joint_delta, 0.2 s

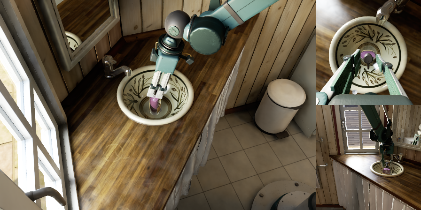R joints 39 37 141 5 78 -20, 720 -532 45, 22 -8 -97, -34 -94 0, 58. Torso joints 263. Camera 937 168 879, -19 -58 -79, -95 30 0

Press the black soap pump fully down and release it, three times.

R489504438468584515500
